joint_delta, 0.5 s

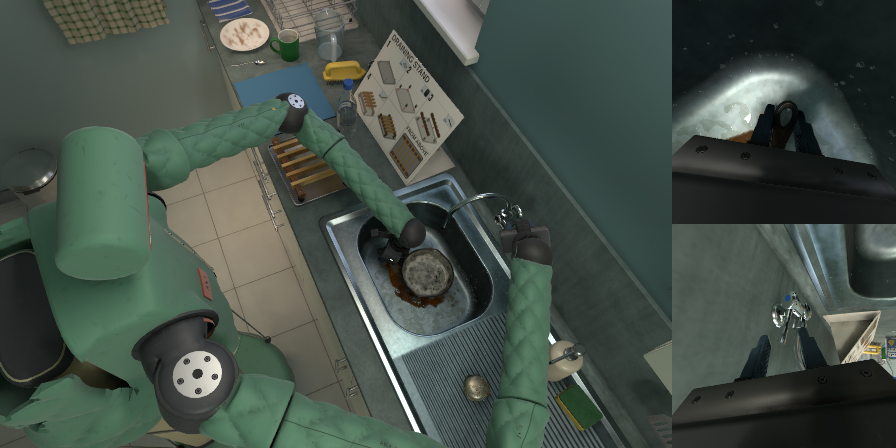R joints 76 51 -83 94 80 -35 -24, 949 -214 1056, 56 53 -63, -82 48 -32, 40. L joints 70 20 -103 89 76 -87 19, 690 4 753, -19 25 -95, 81 59 0, 27. Torso joints 771. Base. Camera 215 -485 2140, 25 42 -87, 86 -50 0

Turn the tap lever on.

R492479498477488507503488 L500500500501501499501473 B500500500
